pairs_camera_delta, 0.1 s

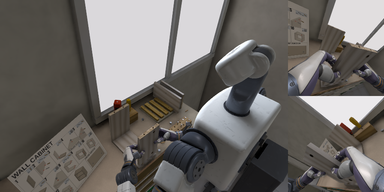R 54 243 1081, -74 37 -56, -67 -49 56, 11, tips 15 33 124, 23 58 125, 6 58 125, -10 43 56, -22 42 51. L -15 282 1026, 63 0 78, 68 48 -55, 11, tips 15 -33 124, 24 -59 126, 6 -59 125, -10 -43 56, -22 -42 51. Base. Camera 1031, 4 -77 -64

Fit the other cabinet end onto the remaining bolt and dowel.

R: position x=+1 y=+2 z=+2 rotation rx=+0.0 ry=+0.1 rz=+0.0 grip=-11 thumb thumb_x=+4 thumb_y=+22 thumb_z=-8 index index_x=-1 index_y=-8 index_z=-3 middle middle_x=-1 middle_y=-12 middle_z=-7 ring ring_x=+0 ring_y=+0 ring_z=+0 little little_x=+0 little_y=+0 little_z=+0 | L: position x=+0 y=+2 z=+1 rotation rx=+0.0 ry=+0.0 rz=+0.1 grip=-11 thumb thumb_x=+2 thumb_y=-20 thumb_z=-8 index index_x=-2 index_y=+12 index_z=-5 middle middle_x=+0 middle_y=+9 middle_z=-5 ring ring_x=+0 ring_y=+0 ring_z=+0 little little_x=+0 little_y=+0 little_z=+0 | base forward=+0 left=+0 turn_left=+0.0
